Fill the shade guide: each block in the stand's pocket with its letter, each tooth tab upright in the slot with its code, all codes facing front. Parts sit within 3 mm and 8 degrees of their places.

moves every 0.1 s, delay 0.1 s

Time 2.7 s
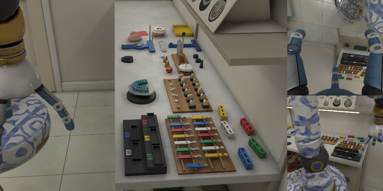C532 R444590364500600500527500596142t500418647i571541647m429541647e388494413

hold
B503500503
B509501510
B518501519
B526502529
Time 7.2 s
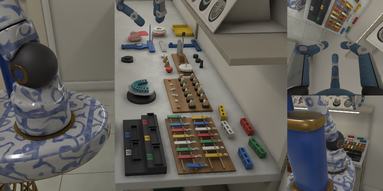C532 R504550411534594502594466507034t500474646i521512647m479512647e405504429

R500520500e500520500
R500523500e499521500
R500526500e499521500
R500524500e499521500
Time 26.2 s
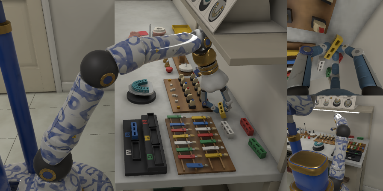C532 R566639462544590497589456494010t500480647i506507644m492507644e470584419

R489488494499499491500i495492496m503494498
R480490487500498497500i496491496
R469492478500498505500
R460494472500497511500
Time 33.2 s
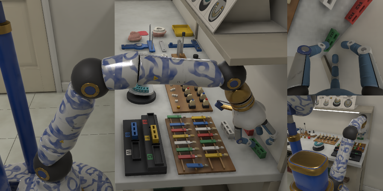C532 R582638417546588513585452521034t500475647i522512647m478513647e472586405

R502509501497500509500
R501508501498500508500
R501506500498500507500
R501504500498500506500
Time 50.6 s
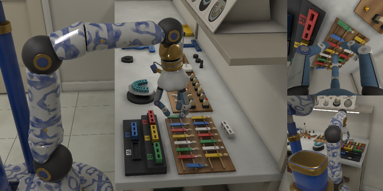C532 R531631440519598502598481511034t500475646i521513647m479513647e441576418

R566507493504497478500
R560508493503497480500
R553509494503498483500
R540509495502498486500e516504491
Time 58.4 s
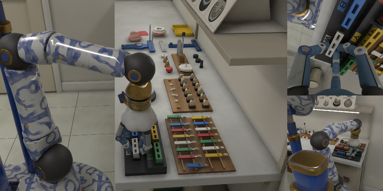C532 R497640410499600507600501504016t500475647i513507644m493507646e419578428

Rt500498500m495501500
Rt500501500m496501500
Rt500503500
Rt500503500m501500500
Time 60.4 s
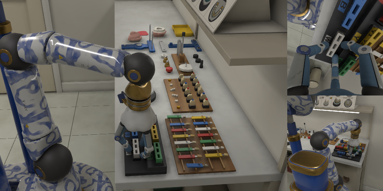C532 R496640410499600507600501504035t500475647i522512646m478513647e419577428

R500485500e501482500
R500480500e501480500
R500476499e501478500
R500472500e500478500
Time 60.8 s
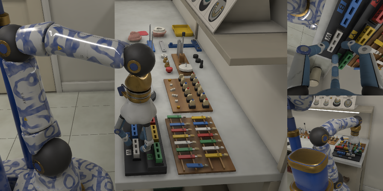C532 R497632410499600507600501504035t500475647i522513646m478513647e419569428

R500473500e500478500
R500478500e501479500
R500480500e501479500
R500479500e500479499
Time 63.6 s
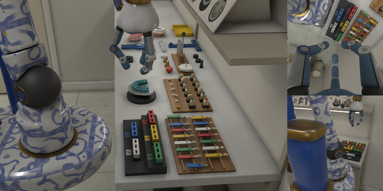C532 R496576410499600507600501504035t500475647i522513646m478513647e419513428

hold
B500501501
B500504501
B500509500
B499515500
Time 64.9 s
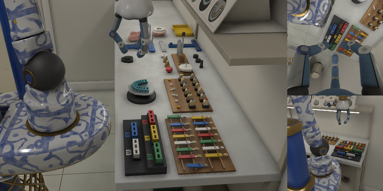C532 R493576438499600507600501504035t500475647i522513646m478513647e416513458

B497550501
B497552501
B497552502
B497553502
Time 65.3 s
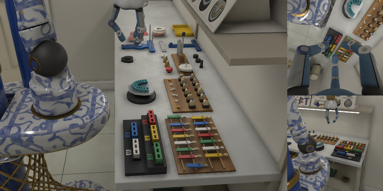C532 R491576459499600507600501505035t500475647i522513646m478513647e413513479

B497553502
B497552502
B497551502
B497549502
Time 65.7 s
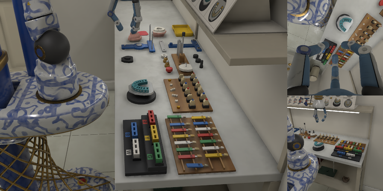C532 R488576482499600507600501505035t500475647i522513646m478513647e410513501

B497546501
R500500499 B497544501
B498540502
B498536502
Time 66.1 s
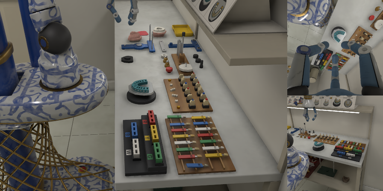C532 R485576502499600507600501506035t500475647i522513646m478513647e407513520

B498532501
B498528500
B499522501
B499517501
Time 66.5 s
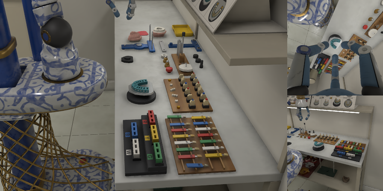C532 R483576515499600507600501506035t500475647i522513646m478513647e406513532

B499512500
B500507500
hold
hold
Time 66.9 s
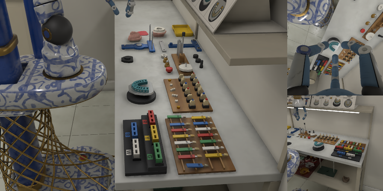C532 R483576519499600507600501506035t500475647i522513646m478513647e405513535

hold
hold
hold
R505505491500502499500t500503500i498499500m502499500
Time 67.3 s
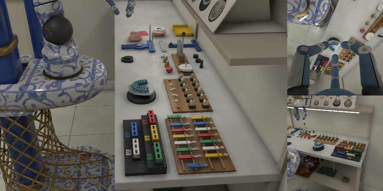C532 R483576519499600507600501506035t500475647i522513646m478513647e405513535

R512510482501505498500t500505500i493496500m507496500
R519516472502508497500t500505500i492495500m506496500
R524520464502511496500t500505500i496498500
R529524456502513495500t500505500i496498500m504497500
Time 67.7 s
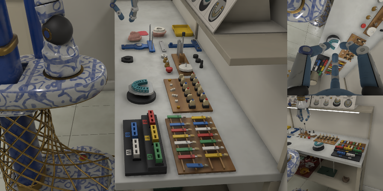C532 R489581510502600509600498498023t500480647i516509647m483510647e413512530

R533527451502514494500t500501499i498499499m502499499
R534528449502515494500t500504498i493496497m507496497
R534529449502515494500t500501499i498499499m502499499
R534529449501515494500t500505499i495497498m505497498
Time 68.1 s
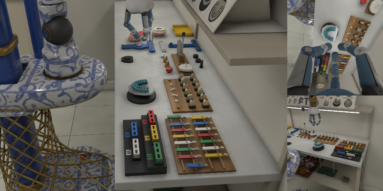C532 R503593490511599512597492477013t500484645i512507645m488507645e428512518

R534529449501515493500t500507497i493496496m508496496
R534528449501516493500t500508497i491495495m509495495
R535529448502516493500t500497502i505503503m496503503
R535529449502515493500t500496503i503502503m497502503
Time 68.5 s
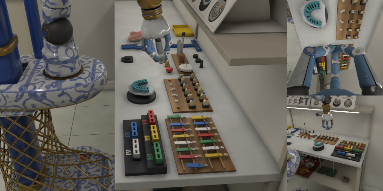C532 R517605468521597512589486456000t500490643i507504642m493503642e444517503

R534529449501515493500t500495503i506504504m494504504
R534529449501516494500e527526463
R535529449502516494500
R535529449502515493500
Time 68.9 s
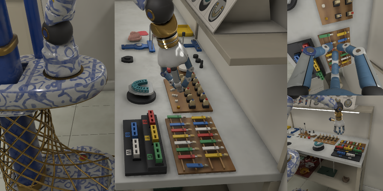C532 R532617447531595509575482437013t500485646i512507647m488507647e457529486

R535528450501515493500
R535528451501516493500
R534528451502515493500
R531526455501514493500
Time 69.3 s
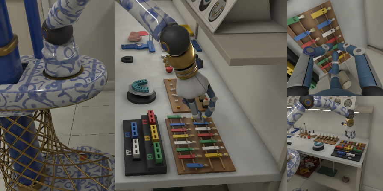C532 R547629425540592505558479421014t500485647i513508647m487508647e468547473

R527522461501512494500
R521516470500509495500
R515512478500507496500
R508506489
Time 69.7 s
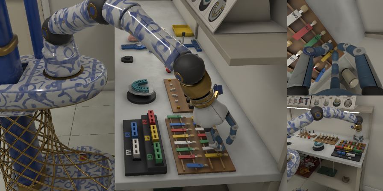C532 R557638410546589501544478413014t500485647i513508647m487508647e474564466

hold
R501499499
hold
hold
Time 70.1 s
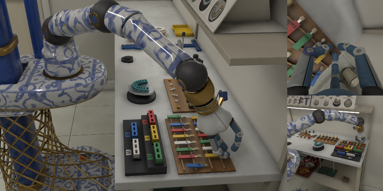C532 R559639408547588499542477412014t500485647i513508647m487508647e474565465

R501501501500501502500
R502502502500501505500
R503504501500500506500
R502505501500500506500
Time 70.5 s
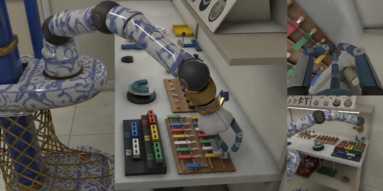C532 R559639408543590499542479412014t500485647i513508647m487508647e476569466

R502504501500500506500
R502504501500500506500
R501506501
R501507501
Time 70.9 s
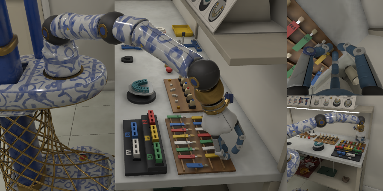C532 R560642409535594500544483412014t500485647i513508647m487508647e479577466

R500504500
R500502500
hold
Rt500502500i497498500m503498500
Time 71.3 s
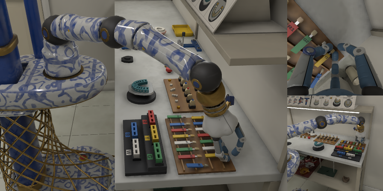C532 R560643409535594499544483412014t500485646i513508647m487508647e480577466

Rt500501500i498498499m502498499
Rt500502499i496498498m504497498
Rt500503499i497498498m504498498
Rm503498499
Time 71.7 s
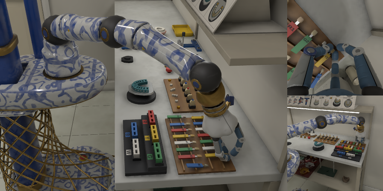C532 R560643409535594499544483412009t500487646i510506646m490506646e480577466

hold
Rm501498499
R500499500
R498494500
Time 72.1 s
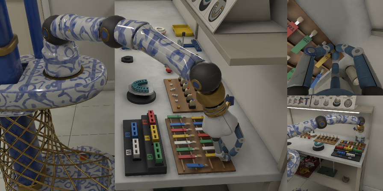C532 R560643409535594499544483412007t500487646i509505645m490507646e480577466

R496489501500498498500
R492487501501495494500t500501499
R488488502502493491500
R484487503503491489500
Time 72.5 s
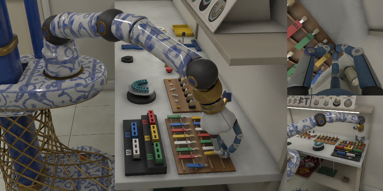C532 R557639409541591502547481414007t500487646i509505645m490507646e475567465

R482486505503490487500m500498500
R481486505504490485500
R481486504505490485500
R480486504506490485500
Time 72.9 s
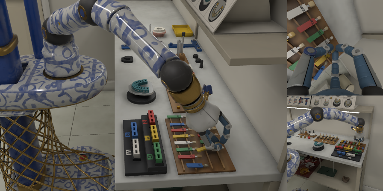C532 R550633411557581512554474420007t500487646i509505645m489506646e461557460

R480487504506491484500
R480488504507492483500
R480489504507493483500
R479489504508494483500
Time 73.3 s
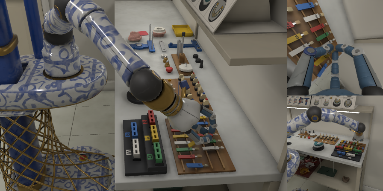C532 R543628414572565525557467424008t500487646i509505645m489506646e447556453

R479490505508495483500
R479491505508496483500
R479492505508498483500
R479493505508500483500
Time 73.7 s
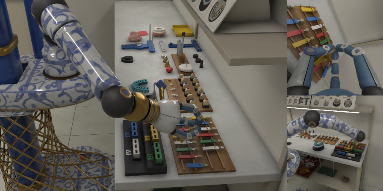C532 R534623416583543535552462424008t500487646i509505645m489506646e433559448

R479494505508501482500
R480495505508503482500
R480496506507504483500t500501500m502499499
R480496506507505483500
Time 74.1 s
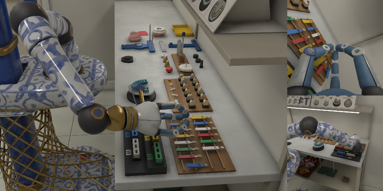C532 R526619418592517535539458418007t500487646i509505645m489506646e419564444

R481497506507506483500
R481499506506507484500
R481499507505508484500
R482499507505509484500
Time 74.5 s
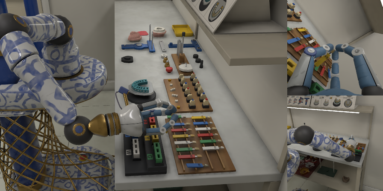C532 R518618421596492526521458411007t500487646i509505645m490507646e406573443

R483500506504509485500m501498499
R484501506503509486500
R485501506503509487500
R488501504502507490500t500502499
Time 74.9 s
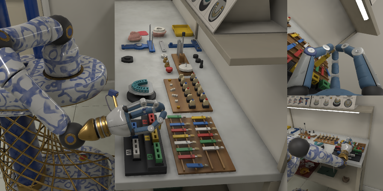C532 R510617423595470512499461408007t500487646i509505645m490506646e394584443

R491501503501505492500
R495501502
hold
R500500501500500500500
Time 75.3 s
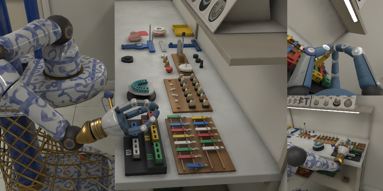C532 R507617424592461505489463408007t500487646i509505645m490506646e392589443

hold
R500500500
hold
hold
R500501499500498500500
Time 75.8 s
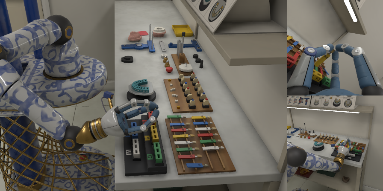C532 R507617424592461505489463408007t500487646i509505645m490506646e391589443

R500503498499496500500
R500504497499496501500
R500503497499496501500
R499503497498496500500
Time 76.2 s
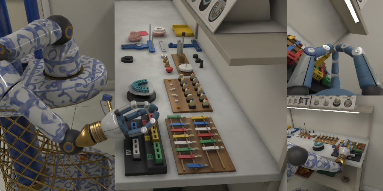C532 R507618423592462511495462408007t500487646i509505645m490506646e394589443

R500504497498496500500
R500503498
R500502500500499500500
R500502500
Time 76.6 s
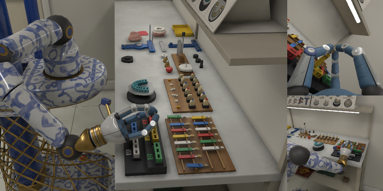C532 R507620422591462515498460408007t500487646i509505645m490506646e396590442

R500502500
R500502500
R500502500
R500502500
